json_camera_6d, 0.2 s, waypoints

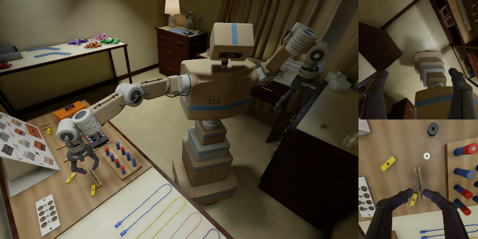R -398 220 772, -2 77 64, 84 -33 43, 19, tips 0 -18 146, 0 17 147. L 498 -60 785, -2 77 64, -97 14 -20, 126, tips 0 75 146, 0 -74 147. Base. Camera 1556, 2 -77 -64
{"right": {"position": [-0.398, 0.220, 0.772], "rotation": [-0.541, -0.542, 0.643, 0.841, -0.332, 0.427], "gripper": 0.019, "thumb": [0.000, -0.018, 0.146], "index": [0.000, 0.017, 0.147]}, "left": {"position": [0.498, -0.060, 0.785], "rotation": [0.249, 0.622, -0.742, -0.968, 0.144, -0.204], "gripper": 0.126, "thumb": [0.000, 0.075, 0.146], "index": [0.000, -0.074, 0.147]}, "base": [0.000, 0.000, 0.000]}

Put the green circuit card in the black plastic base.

{"right": {"position": [-0.398, 0.220, 0.772], "rotation": [-0.541, -0.543, 0.643, 0.841, -0.332, 0.427], "gripper": 0.019, "thumb": [0.000, -0.018, 0.146], "index": [0.000, 0.018, 0.147]}, "left": {"position": [0.498, -0.060, 0.785], "rotation": [0.249, 0.622, -0.743, -0.968, 0.143, -0.205], "gripper": 0.126, "thumb": [0.000, 0.075, 0.146], "index": [0.000, -0.074, 0.147]}, "base": [0.000, 0.000, 0.000]}
